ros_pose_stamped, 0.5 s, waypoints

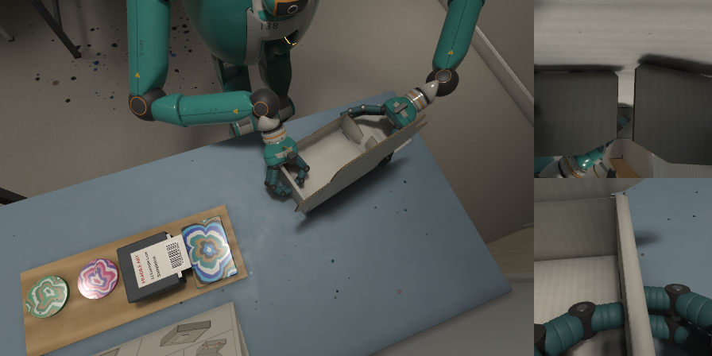R 514 -158 24, 74 1 -67, 4 -100 3, 5, tips 0 -6 127, 12 15 131, -12 16 131. L 480 77 48, 5 -87 -50, 100 5 1, 126, tips 0 86 139, 12 -79 142, -12 -85 139. Base. Camera 671 -355 742, -28 20 -94, 47 88 4
right_pose: {position: {x: 0.5138, y: -0.1581, z: 0.0240}, orientation: {x: 0.914, y: 0.024, z: 0.404, w: 0.007}}
right_gripper: {position: 0.0049}
right_thumb: {thumb_x: 0.0000, thumb_y: -0.0064, thumb_z: 0.1275}
right_index: {index_x: 0.0115, index_y: 0.0155, index_z: 0.1311}
right_middle: {middle_x: -0.0115, middle_y: 0.0156, middle_z: 0.1306}
left_pose: {position: {x: 0.4797, y: 0.0765, z: 0.0479}, orientation: {x: 0.598, y: 0.625, z: -0.342, w: 0.366}}
left_gripper: {position: 0.1261}
left_thumb: {thumb_x: 0.0000, thumb_y: 0.0856, thumb_z: 0.1386}
left_index: {index_x: 0.0115, index_y: -0.0785, index_z: 0.1425}
left_middle: {middle_x: -0.0115, middle_y: -0.0855, middle_z: 0.1389}
base: {forward: 0.0000, left: 0.0000, turn_left: 0.000}

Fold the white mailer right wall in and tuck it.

right_pose: {position: {x: 0.5152, y: -0.1599, z: 0.0046}, orientation: {x: 0.898, y: 0.034, z: 0.438, w: -0.024}}
right_gripper: {position: 0.0000}
right_thumb: {thumb_x: 0.0000, thumb_y: -0.0041, thumb_z: 0.1257}
right_index: {index_x: 0.0115, index_y: 0.0085, index_z: 0.1282}
right_middle: {middle_x: -0.0115, middle_y: 0.0069, middle_z: 0.1277}
left_pose: {position: {x: 0.4815, y: 0.0731, z: 0.0463}, orientation: {x: 0.599, y: 0.625, z: -0.342, w: 0.365}}
left_thumb: {thumb_x: 0.0000, thumb_y: 0.0760, thumb_z: 0.1435}
left_index: {index_x: 0.0115, index_y: -0.0723, index_z: 0.1451}
left_middle: {middle_x: -0.0115, middle_y: -0.0720, middle_z: 0.1454}
